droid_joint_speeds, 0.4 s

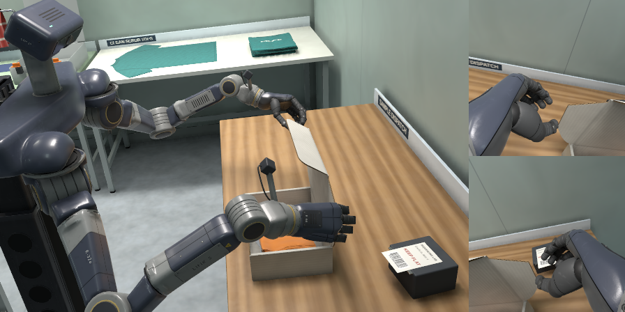R joints 59 60 -58 87 67 -51 45, 637 -250 251, 35 70 -62, 93 -34 13, 28, tips 15 25 124, 21 68 126, 4 69 125, -13 69 122, -27 71 110. L joints 57 61 -60 86 68 -49 45, 643 238 250, 34 -71 -62, -94 -32 -14, 28, tips 15 -25 124, 21 -68 126, 4 -68 125, -13 -68 121, -27 -70 110. Torso joints 556. Base. Camera 449 -1080 860, 0 88 -47, 99 -5 -10

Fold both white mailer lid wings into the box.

[-0.17, 0.14, 0.06, -0.40, 0.37, -0.10, -0.11, 0.71, 0.000, 0.000, 0.000, 0.000, 0.000, 0.000, 0.000, 0.000, 0.000, 0.000, 0.000, 0.000, 0.000, 0.000, 0.000, -0.19, 0.10, 0.11, -0.41, 0.37, -0.13, -0.14, 0.70, 0.000, 0.000, 0.000, 0.000, 0.000, 0.000, 0.000, 0.000, 0.000, 0.000, 0.000, 0.000, 0.000, 0.000, 0.000, 0.002, 0.000, 0.000, 0.000]
